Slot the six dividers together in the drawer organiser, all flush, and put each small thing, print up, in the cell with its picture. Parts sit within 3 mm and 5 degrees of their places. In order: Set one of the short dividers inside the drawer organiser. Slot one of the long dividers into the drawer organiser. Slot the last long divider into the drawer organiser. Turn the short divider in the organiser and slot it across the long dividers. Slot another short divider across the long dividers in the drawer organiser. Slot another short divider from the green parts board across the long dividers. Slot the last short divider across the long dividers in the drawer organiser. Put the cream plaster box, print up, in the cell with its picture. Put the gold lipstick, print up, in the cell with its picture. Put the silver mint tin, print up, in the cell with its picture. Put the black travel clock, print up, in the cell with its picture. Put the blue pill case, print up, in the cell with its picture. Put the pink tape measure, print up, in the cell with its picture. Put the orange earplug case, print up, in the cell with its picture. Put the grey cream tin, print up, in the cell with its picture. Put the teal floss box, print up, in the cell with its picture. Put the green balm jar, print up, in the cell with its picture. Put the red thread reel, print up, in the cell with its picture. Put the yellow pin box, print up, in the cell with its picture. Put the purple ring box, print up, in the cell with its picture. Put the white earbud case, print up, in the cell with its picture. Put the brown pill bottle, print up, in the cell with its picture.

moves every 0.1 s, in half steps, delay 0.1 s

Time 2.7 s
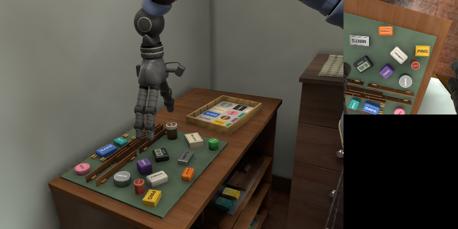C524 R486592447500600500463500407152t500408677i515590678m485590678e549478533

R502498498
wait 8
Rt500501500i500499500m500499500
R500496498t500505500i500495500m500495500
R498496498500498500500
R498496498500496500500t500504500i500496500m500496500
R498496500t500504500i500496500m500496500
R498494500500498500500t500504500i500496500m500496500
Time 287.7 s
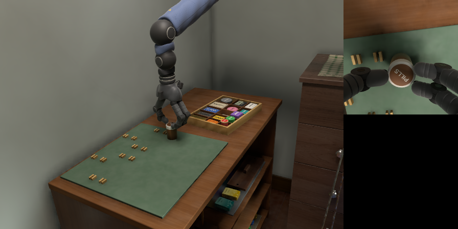C524 R492634524500600500573500432033t500471658i515527660m485527660e564501588

R504458499500502500500e505474505
R513444506500506500500
R538448525500516500500
R571466544500528500500
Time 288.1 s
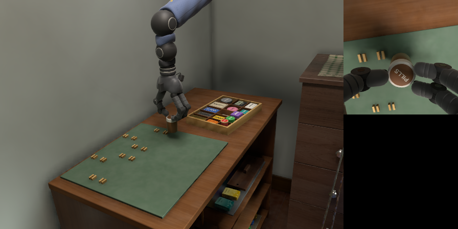C524 R494625525500600500571500430033t500471658i515527660m485527660e566496590

R596482565500538500500
R611492573500544500500e604502580
R616498576500546500500
R618496576502546498500
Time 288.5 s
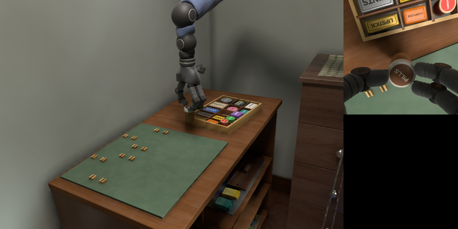C524 R515623539499600500548500413033t500471658i515527660m485527660e584494605

R618498576502546498500e623506567
R616500576500546498500
R609506571500544498500
R600512565500540498500e613512540
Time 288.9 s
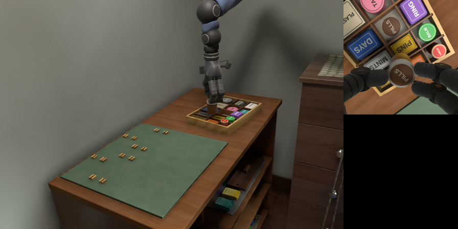C524 R539623555499600500516500401033t500471658i515527660m485527660e611495619

R571512544502528498500e578508525
R540506523502516498500e545504516
R515502506
hold
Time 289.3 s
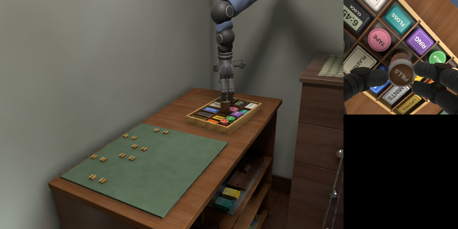C524 R552625564500600500498500400033t500471658i515527660m485527660e628497625

R500498498
R500498498500500500500
hold
R502504500498500500500
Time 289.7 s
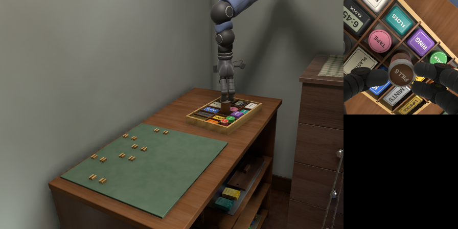C524 R552626564500600500498500400033t500471658i515527660m485527660e629497625

R500514500496500499500
R500522500
R500524498
R501524496
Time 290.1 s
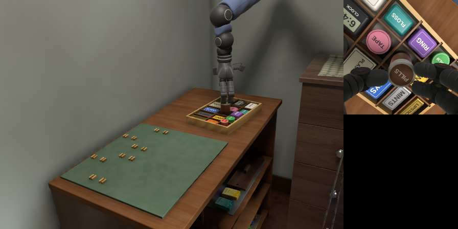C524 R552630564501600498498498400033t500471658i515527660m485527660e629499625

R502520498
R502514498
R502506498
hold
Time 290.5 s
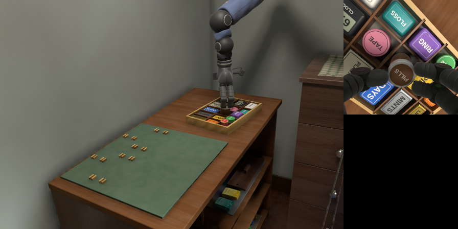C524 R552634564501600498498498400033t500471658i515527660m485527660e628502625

R502498498
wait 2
Rt500503499
Rt500501500i500499500m500499500
Rt500499500i500501500m500501500
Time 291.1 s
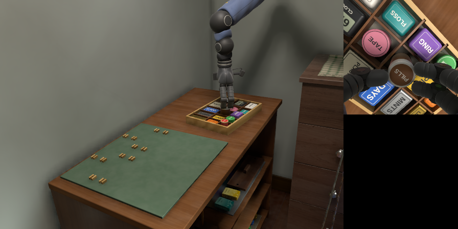C524 R552634564501600498498498400033t500471659i515527660m485527660e628502625

Rt500498500i500503500m500503500
hold
Ri500502500
hold
hold
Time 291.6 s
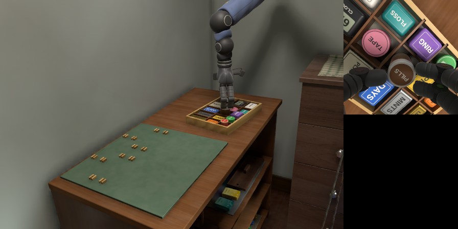C524 R552634564501600498498498400038t500469659i515530660m485530660e628502625

hold
R502492498
R502486498
R501482496
R499482496
R500488498
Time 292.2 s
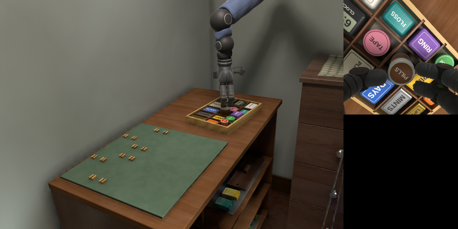C524 R552632564501600498498498400038t500469659i515530660m485530660e629501625

hold
hold
hold
R502488498t500494502i500507504m500507504
R502478498t500490509i500516516m500516516e504486501
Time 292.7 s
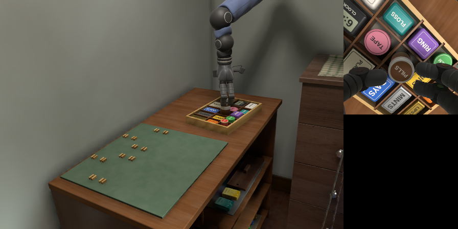C524 R552631564501600498498498400038t500469659i515530660m485530660e629501625

R500464498t500478517i500523517m500523517
R501454496t500474515i500520511m500520511
R512454488i500516504m500516504
R524458482
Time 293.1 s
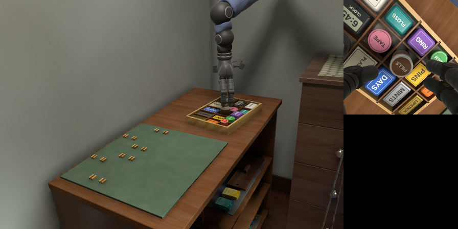C524 R552625564501600498498498400079t500449674i515551677m485551677e630497626

R529460478
R533458475502500502500t500499499
R533456473
R533456473e519478503
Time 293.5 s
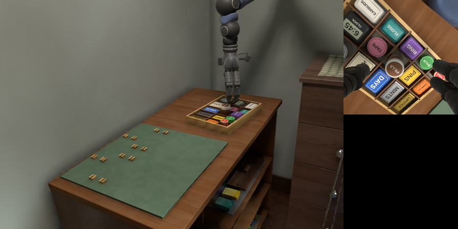C524 R558617560500600499498499400099t500439676i515560678m485560678e634494627

R531458473500500500500
R527462478
R522470483
R514480488502500500500
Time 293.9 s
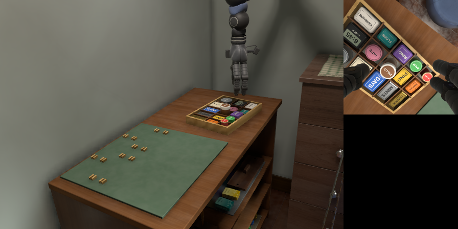C524 R564608555499600499498499400099t500438676i515560678m485560678e638490627

R509488491
hold
hold
hold
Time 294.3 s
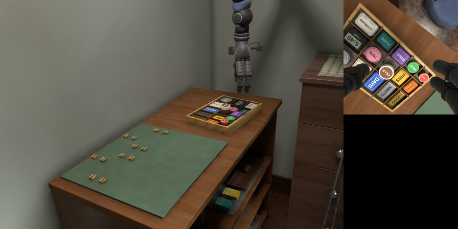C524 R566606554499600500498500400099t500438676i515560678m485560678e638489627

hold
hold
hold
hold
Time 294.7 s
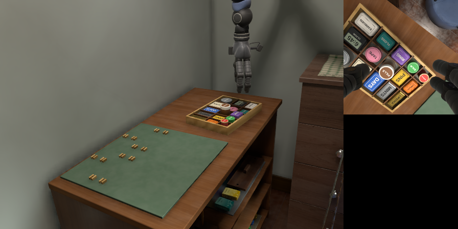C524 R566606554499600500498500400099t500438676i515560678m485560678e638489627

hold
hold
hold
hold
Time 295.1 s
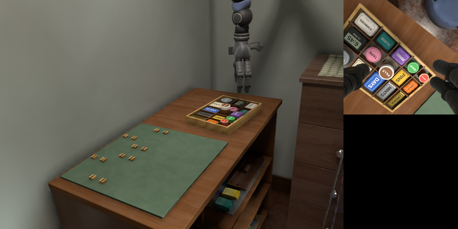C524 R566606554499600500498500400099t500438676i515560678m485560678e638489627

done
